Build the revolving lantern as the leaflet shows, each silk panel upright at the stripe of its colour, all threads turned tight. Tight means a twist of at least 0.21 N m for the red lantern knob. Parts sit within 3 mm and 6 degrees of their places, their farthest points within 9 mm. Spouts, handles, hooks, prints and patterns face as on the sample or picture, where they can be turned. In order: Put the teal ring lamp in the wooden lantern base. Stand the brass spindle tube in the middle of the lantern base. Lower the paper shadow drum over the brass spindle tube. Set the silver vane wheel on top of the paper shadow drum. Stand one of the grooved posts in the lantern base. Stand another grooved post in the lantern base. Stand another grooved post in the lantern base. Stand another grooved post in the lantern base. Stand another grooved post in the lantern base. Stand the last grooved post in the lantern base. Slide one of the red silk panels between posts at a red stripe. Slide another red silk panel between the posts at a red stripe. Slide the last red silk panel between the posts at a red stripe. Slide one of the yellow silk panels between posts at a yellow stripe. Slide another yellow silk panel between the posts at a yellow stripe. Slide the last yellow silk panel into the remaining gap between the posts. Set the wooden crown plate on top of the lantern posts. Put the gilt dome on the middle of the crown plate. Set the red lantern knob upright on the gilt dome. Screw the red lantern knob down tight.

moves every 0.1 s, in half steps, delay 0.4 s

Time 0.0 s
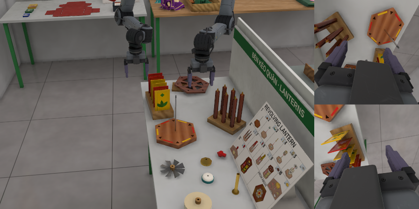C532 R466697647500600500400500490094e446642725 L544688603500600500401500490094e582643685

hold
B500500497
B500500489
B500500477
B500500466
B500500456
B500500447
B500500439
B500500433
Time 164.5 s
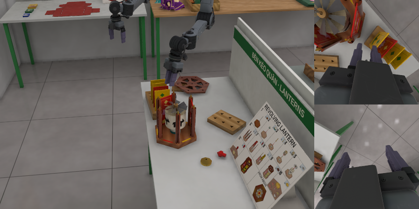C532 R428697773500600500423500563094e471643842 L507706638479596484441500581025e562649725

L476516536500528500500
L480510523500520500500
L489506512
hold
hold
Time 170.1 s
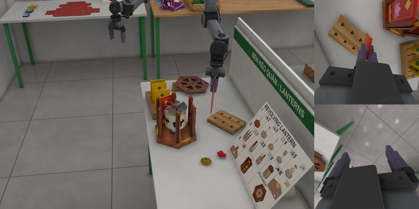C532 R429697773500600500423500563094e471643842 L564712625493597475403499523008e571650728

hold
hold
B501501499
B502508495
B504520486
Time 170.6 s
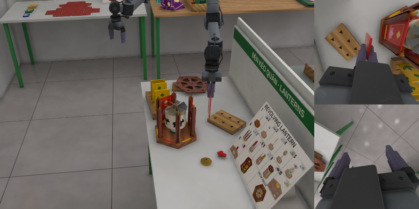C532 R428697773500600500423500563094e471643842 L559712614498597474400500507008e572648717

B506533476
B509544467
B511552461
B512557458
B512558457
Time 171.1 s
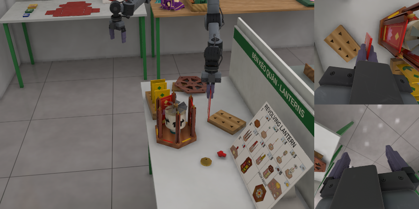C532 R430697773500600500424500565094e474643840 L558712611497597474400500509008e574649713

B512556459
B510549463
B508540470
B506528479
B503515489
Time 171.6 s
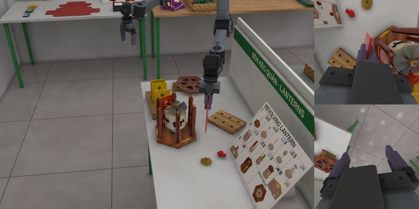C532 R449697763500600500434500575094e502643824 L551712584494597475403500524008e581649684

hold
hold
hold
hold
hold
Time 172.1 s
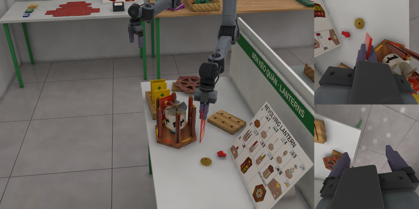C532 R460698754500600500442500582094e519643810 L544711566491597475406500534008e584649663

hold
L491476502500490500500
L481448506500480500500
L474424510500472500500
L471412513500466500500
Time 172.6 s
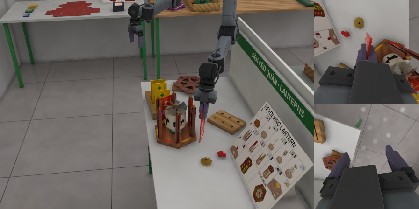C532 R460697755500600500442500582094e519643810 L544712567491597475406500534008e584649663

L468406513500462500500
L465408512500462500500
L467412511500464500500
L468422513501464499500
L468438513501462499500
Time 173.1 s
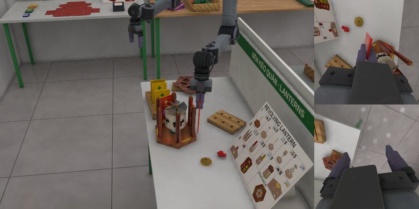C532 R460697755500600500442500582094e519643810 L539696569496596474401500514008e585648663

L467454514500462500500
L467476514501464501500
L468494513501464501500
L467502514500462500500
L468504515500462500500
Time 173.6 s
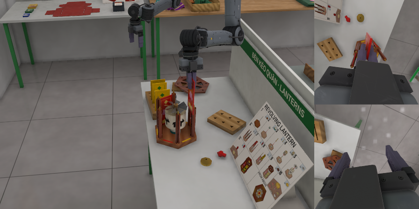C532 R460697755500600500442500582094e519643810 L530674573506596474403500477008e587645649

L468506515500464500500
L468510515500464500500
L467514514500464500500
L467516514501464501500
L465516515501464501500
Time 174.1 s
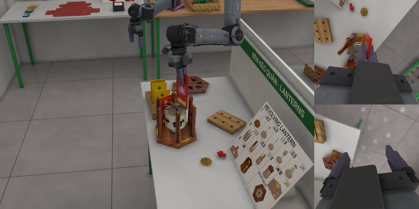C532 R460697755500600500442500582094e519643810 L520671577515597478417500444008e583641640

L468516515500464500500
L475512512500472500500
L483508508500482500500
L491504505500490500500
hold
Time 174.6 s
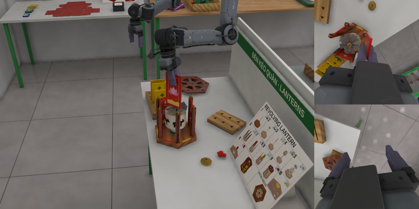C532 R460697755500600500442500582094e519643810 L511675581521597485442500419008e574638636

L500502500
hold
hold
L500504500
L500508500
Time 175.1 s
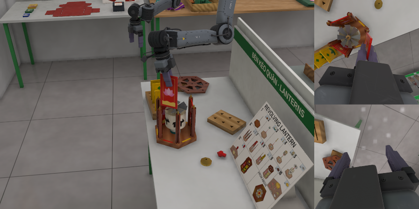C532 R460697755500600500442500582094e519643810 L507677583523597489456500410008e570637635

L500512500
L499512499
L501510499
L501510499
L500512500
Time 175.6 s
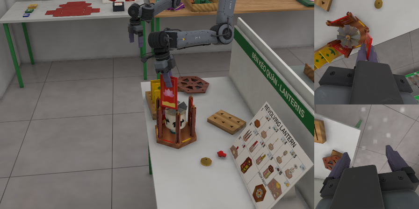C532 R460697755500600500442500582094e519643810 L507678583523597489455500411008e570637635

L500512500
L500510500
L500510500
L500510500
L500512500
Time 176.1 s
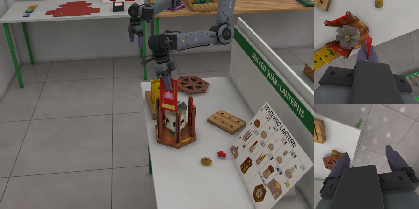C532 R460697755500600500442500582094e519643810 L507681583523597489455500411008e569638636

L500512500
L499510501
L500508500
hold
hold
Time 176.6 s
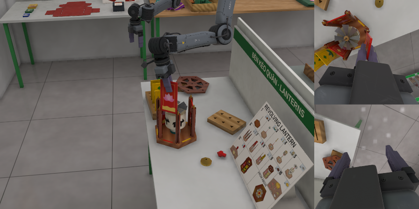C532 R460697755500600500442500582094e519643810 L507684583523597489455500411008e569638637

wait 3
L500500500
hold
hold
L501524501
L501548501
L500566503
L497572500
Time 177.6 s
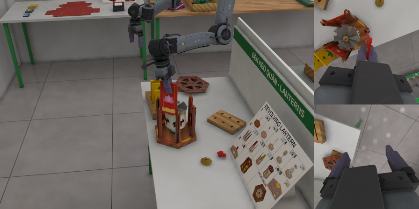C532 R460697755500600500442500582094e519643810 L507686583523597489455500411008e569639638

L500574500
L500574500
L500576500
L500574500
L499566501
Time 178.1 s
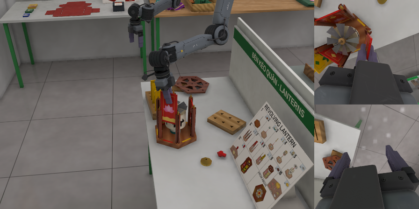C532 R460697755500600500442500582094e519643810 L507701583524597489455501411008e566640642

L499556501
L500538500
L500522500499500501509
L500510500
hold
